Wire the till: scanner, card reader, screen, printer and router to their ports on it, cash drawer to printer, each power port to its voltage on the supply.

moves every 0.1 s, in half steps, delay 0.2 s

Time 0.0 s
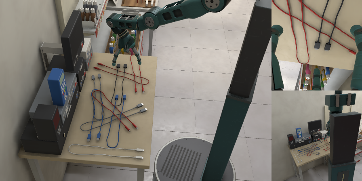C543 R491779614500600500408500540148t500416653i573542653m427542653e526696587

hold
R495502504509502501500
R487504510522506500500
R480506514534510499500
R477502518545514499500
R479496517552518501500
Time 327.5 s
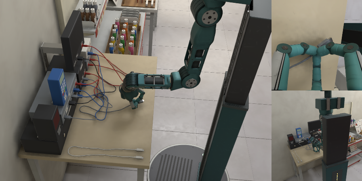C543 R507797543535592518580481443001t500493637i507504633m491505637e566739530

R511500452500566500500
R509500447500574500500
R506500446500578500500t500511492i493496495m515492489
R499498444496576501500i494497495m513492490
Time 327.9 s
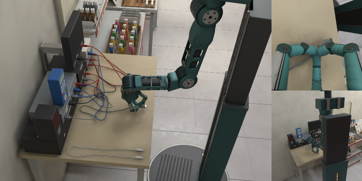C543 R509797536539592504554481418001t500493637i507504633m491505637e561739529

R474484439486560514500i493496494m515492488
R450470434475542529500i494497495m514492490
R438462432470536538500
R439462434470540538500t500512491i493496494m515491488
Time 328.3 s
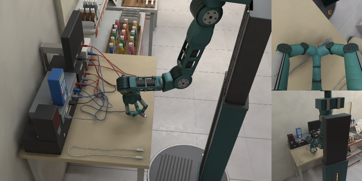C543 R508796523532593482509478403000t500493637i507504633m491505637e556738528

R440464436472548533500t500514489i490494492m517490485
R440466436473556528500t500515488i488493490m519489483
R441470438473560524500t500512491i492495494m516491488
R442472441473562519500t500511492i494496495m514492490
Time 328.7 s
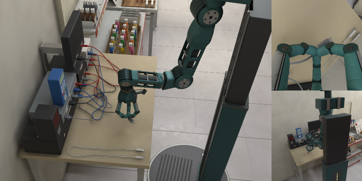C543 R494789509499591460489460409000t500493638i507504633m491505637e557738528

R443472443472564516500t500513490i491495492m516491487
R444474445472564511500t500512491i493496494m514492489
R444476447473566507500i492495493m516491487
R445480449471566503500i493496494m515491488
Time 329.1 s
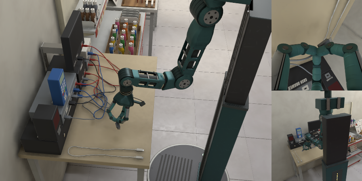C543 R481782496466580451461441430000t500493638i507504634m492505638e557738527

R446482452471566499500i492495493
R446482457472566494500
R448484461473568491500i493496494
R448486463472568490500m514492489
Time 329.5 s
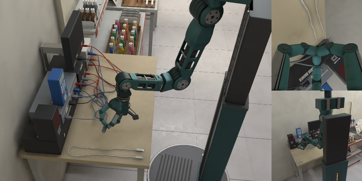C543 R469778486442570458438429467000t500493638i507504634m492505638e553737524

R452488465471570486500
R452490467472570483500t500513490i491495492m517490486
R455494473473570481500t500515488i489494490m519489484
R454494477474568478500t500517486i487492488m521488481
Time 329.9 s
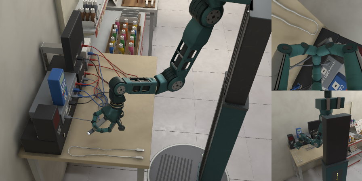C543 R458775478431568476428432514000t500493638i507504634m492505638e545734519

R457498483476564477500t500519484i485491485m523487478
R458500487477562479500t500520482i483490482m525486475
R460504492479556480500t500521481i482490481m525485473
R460506497482548481500
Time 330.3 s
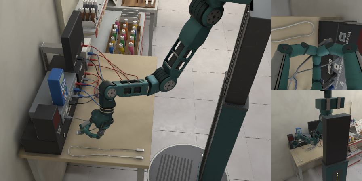C543 R448774474435576496437449559000t500493638i507504634m492505637e534729513

R462506502487538484500t500520483i483490483m524486476
R461506505491530488500t500516487i487493488m520488482
R461504505493516494500
R463502504
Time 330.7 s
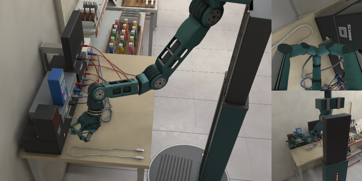C543 R440775473446584508457465583000t500493638i507504634m492505637e524722510

R477500503500500500500
hold
hold
R500498500
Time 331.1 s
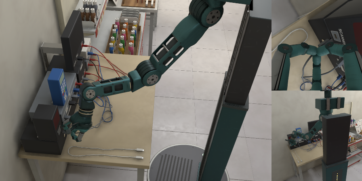C543 R433776474449586509463469587000t500493638i507504634m492505638e517716509

R498498501500498500500
R496494500499490498500
R494492500499482496500
R492494501499484496500
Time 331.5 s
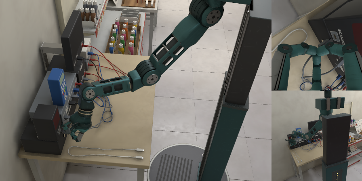C543 R433776474449586509462468587000t500493638i507504634m492505637e517716509

R492496501
R494498500
R494498500
R494500500
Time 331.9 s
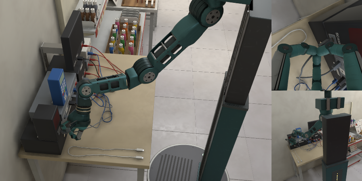C543 R431775474450587504454470583000t500493638i507504634m492505637e514713509

R494498500t500515488i489494489m518489484
R494498500t500512491i493496493m514492488
Rt500514489i491495491m517490486
Rt500515488i488493489m519489483
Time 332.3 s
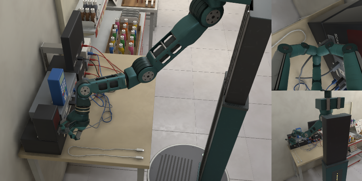C543 R431775474450587504454470583000t500493638i507504635m492505638e513712509

Rt500517486i486492487m521488481
Rt500519484i484491484m523487478
Rt500520482i483490482m525486475
Rt500521481i482489480m526485473
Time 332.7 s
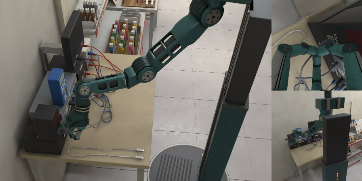C543 R430774474450587504454470583000t500493638i507504635m492505638e512712509

hold
R496500501501504508500
R498500501501506519500
R498498501501506523500
R498498501501506523500
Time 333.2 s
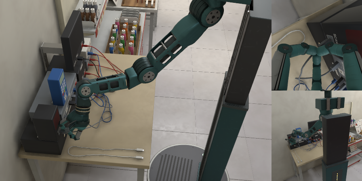C543 R430775474448585505456468584000t500493638i507504635m492505638e513713509

R496498500501506523500
R496500500501508523500
R496498501503508525500
R496498501503506523500
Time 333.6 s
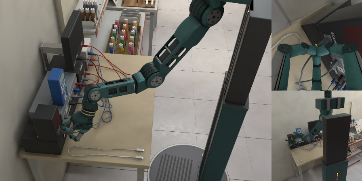C543 R430774474435576508465461585000t500493638i507504635m492505638e521720510

R494498500500504515500
R490500502
R486498503
R480496504501500502500
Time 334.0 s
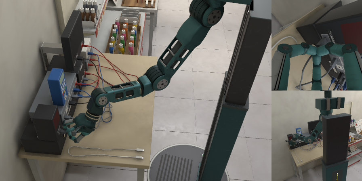C543 R430774474427567511474457586000t500493638i507504635m492505638e527724510

R478496504
R474494504
R472492505
R470492506
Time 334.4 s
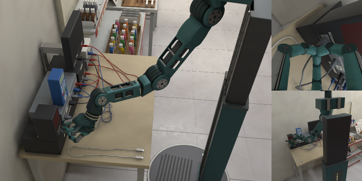C543 R430774474427567511473456586000t500493638i507504635m492505637e526724510

R471494507
R471494507
hold
R472496505
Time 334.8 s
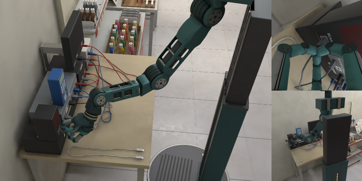C543 R429774474427568511473456586000t500493638i507504635m492505637e525723510

R480496504
R491498504
R496500501
R500502500
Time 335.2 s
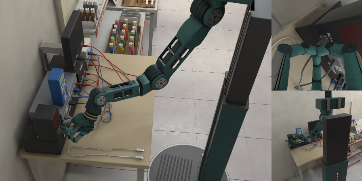C543 R429774474427567511473456586000t500493638i507504635m492505637e525723510

hold
R498498501
R496498501
hold
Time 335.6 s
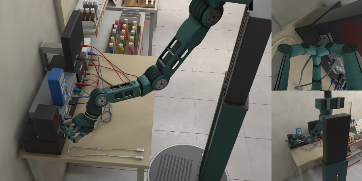C543 R429774474426567511474456586000t500493638i507504635m492505638e527724510

hold
hold
hold
hold
hold
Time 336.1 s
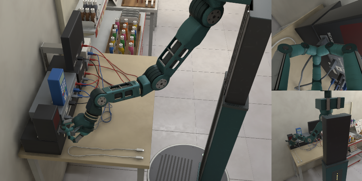C543 R429774474426567511474456586000t500493638i507504635m492505638e527724510

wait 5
Rt500520482i483490481m524486475
R500498500t500510489i491495489m515491485
Rt500496496i503502498m500500495
Rt500489499i509505502m492504499
Rt500488500m491505500
Ri507504503m491505501
Rt500497500m496502501
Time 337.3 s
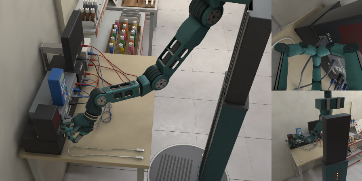C543 R428774475426566511474456586005t500489635i509505633m491505635e527724510

Rt500501500m500500501
Rm501499500
Rt500501500
R503500501
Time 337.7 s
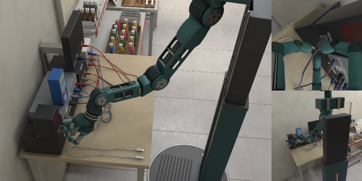C543 R429774474426566511474456586021t500481636i516509636m483510637e527724510

R506498500
R506496500
R508492499
R513486499
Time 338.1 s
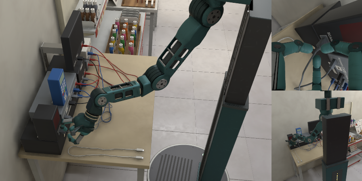C543 R429774474426566511474456586020t500482636i516509636m484509636e527724510

R522474496
R530468494503496501500i499499500
R534470493510486503500t500504498i495497497m505497497
R536478494517474504500t500501499i499499499m501499499
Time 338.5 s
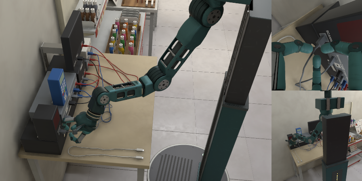C543 R432771474426566511474456586020t500482636i516509636m484509636e530726511

R536488492524464506500t500505497i494497496m506497496
R538498491531454507500t500499501i502501502m499501502
R539508491535444507500i502501502
R540516493537436507500
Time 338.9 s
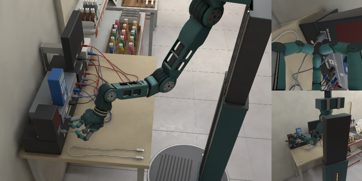C543 R439766472423564506462447576013t500484635i513507635m487508634e535729512

R540522493539432506500
R543528494540428503500
R545532495539424500500
R546536497535424497500
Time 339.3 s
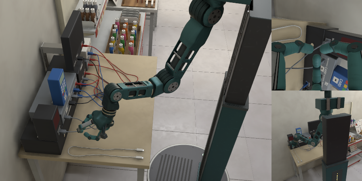C543 R447769470421560488440429537016t500483636i514508636m486508636e540731514

R549538498532424494500
R551540499531422492500
R554538500530422490500
R556536499529422486500
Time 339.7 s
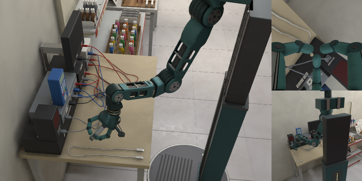C543 R457776468436568465433428483017t500483636i514508636m486508637e541732515

R558534500528422484500
R559532502527422483500
R560528504527424481500
R561524506526424479500
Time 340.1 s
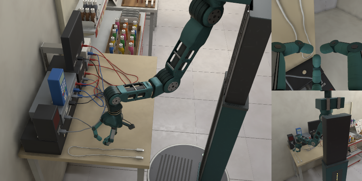C543 R470784468466581452451442436017t500483636i514508636m486508637e539731514

R561520506525426477500
R559518507525430477500
R557514507523434478500
R555512508522440478500
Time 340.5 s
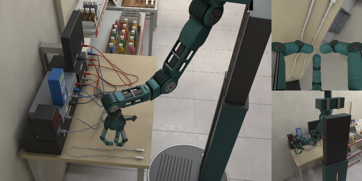C543 R483790469504592460486461409017t500483636i514508636m486508637e536728509

R549508509520446479500
R542506507517454483500
R532504504514464488500
R523502504512476491500
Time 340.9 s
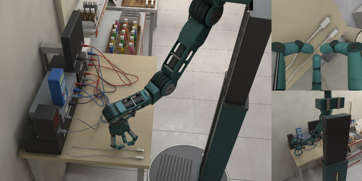C543 R495793471532593482522475406017t500483636i514508636m486508637e534726503

R512500502505488496500
hold
R501500502500500500500
hold
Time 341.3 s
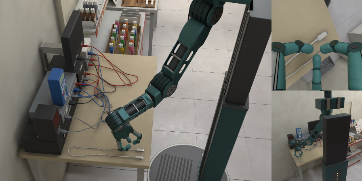C543 R500793473540592497538480410017t500483636i514508636m486508637e534724500

R504506500
R519520499
R527532498
R523538499
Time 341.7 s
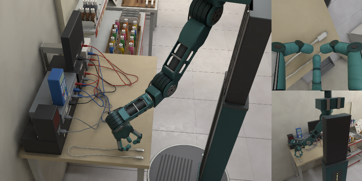C543 R501793473540592497538480410017t500483636i514508636m486508637e534725500

R515540500
R506536500
R501528497
R500520500
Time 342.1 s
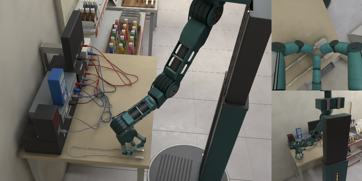C543 R505801473540591497538480410017t500483636i514508636m486508637e537726500

R500516500
R501514502500502500500t500503501i496498500m503499501
Rt500503502
Rt500503502
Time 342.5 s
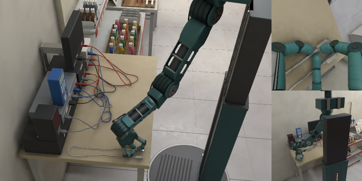C543 R505804472540592496539480410015t500484635i515509636m487508635e535724499

Rt500503501m503498501
Rt500503501m503498501
Rt500498501i497498502m503498501
Rm503498501
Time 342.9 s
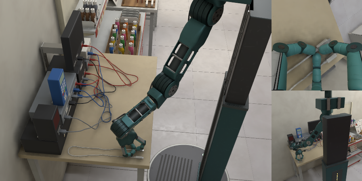C543 R505804472540592496538479410008t500489635i513507635m490506635e535724499

Rm499500501
hold
Ri497499502
hold
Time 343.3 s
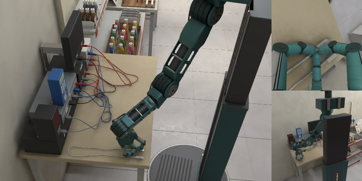C543 R505804472540592496538479410006t500488635i511507634m493504636e535724499

hold
hold
hold
Ri500500502
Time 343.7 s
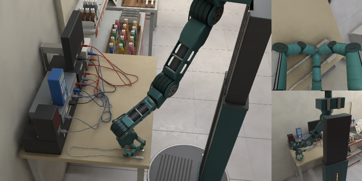C543 R505804472540592496538479410006t500488635i511506634m492505636e535724499

Rt500505498i495497498m507496495
Rt500511492i486492490m515491486
Rt500517487i479488482m522487477
Ri483490484
Ri483490485m522487478
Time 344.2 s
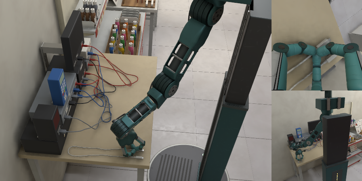C543 R505804472540592496538479410001t500489635i507504632m493504635e535724499

R503508503t500516487
R503506503
R503502503t500517487i482490484m523487477
R503498503
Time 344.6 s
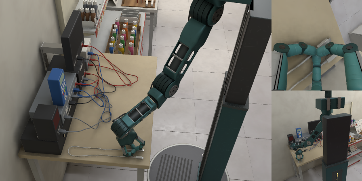C543 R505804472539592495538479410001t500490635i507504632m493504636e536725499

R503494503t500517486m524486476
R501486504i481489483
R501476502t500515488i484491486m522487479
R501470502t500513490i487492489m519489483
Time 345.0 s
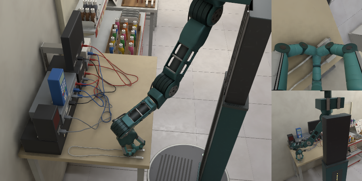C543 R505803472540592496538480410000t500491636i507504633m493504637e536725499

R500472500i486492489
R499482498
Ri486492488
Rm520489482
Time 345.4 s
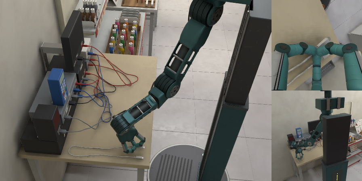C543 R505798472540592496538480410000t500491637i507504634m493504637e537726501

hold
R499500498500504500500
R499500492500514500500
R498500479500528500500
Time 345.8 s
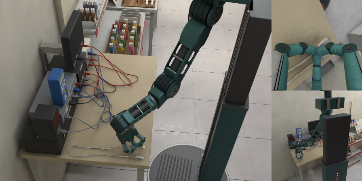C543 R506798472540591496538480410000t500491637i506504634m493504637e537726501

R496500467500544500500
R492500458500558500500
R487500451500570500500t500514489
R483500451500576500500
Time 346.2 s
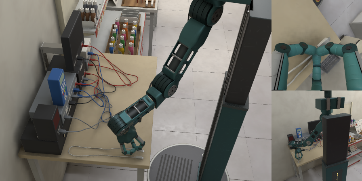C543 R505798467538592487515480403000t500491637i507504634m493504637e535724499

R476500451500580500500t500514488i485491486m521488480
R472500453498580501500t500514489i486492488m520489482
R467498455498578501500t500515488i485491486m521488480
R465500460499578498500
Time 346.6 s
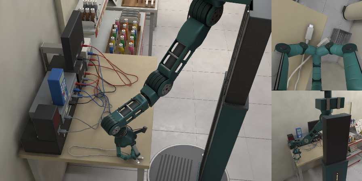C543 R500798456526592469463480409000t500491637i506504634m493504637e529720496

R462498464499578498500i484491486
R459500467500580500500
R456500470500578500500t500514489i485492488m520488482
R453494480500576500500t500515488i484491486m521488480
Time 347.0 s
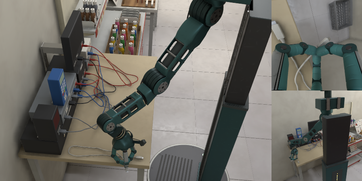C543 R492797448506591460421480443000t500491637i506504634m493504638e525717496

R446476494499574498500t500515487
R439458509497570497500t500514488i485491487m520488481
R431442528496566500500
R427436549494564502500
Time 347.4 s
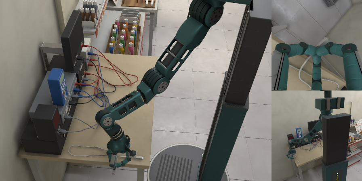C543 R481794445485591462402481492000t500491637i506504635m493504638e525718499

R423432565491562506500t500515487i484491485m521488479
R424432580491560510500t500517486i482490483m523487477
R427434592492558512500t500518484i480489480m525486474
R432438598493556514500t500519483i479488479m526485472
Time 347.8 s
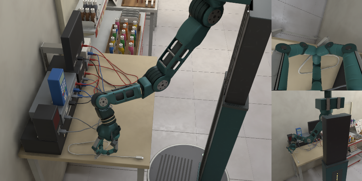C543 R466781455467589469409479536000t500491637i506504635m493504638e527723507

R437448605493554516500
R441462610495554515500
R450482611498552512500
R456502606500548506500i480488480m526485473
